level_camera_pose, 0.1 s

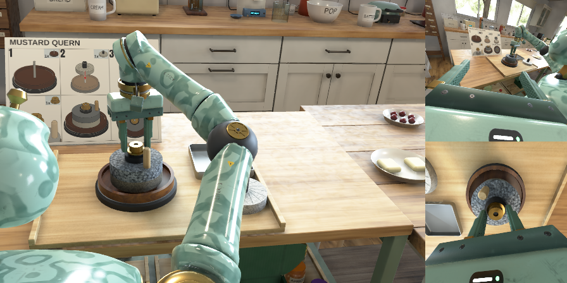R -143 467 870, 0 100 -1, -91 -1 -41, 42. L -547 324 387, 38 7 92, 92 4 -38, 110. Base. Camera 1457, 3 46 89, 100 -6 0
R464617467500600499409499459042 L363581347538507592592504462110 B500500500

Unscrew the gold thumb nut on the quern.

R464617467500600499408499462042
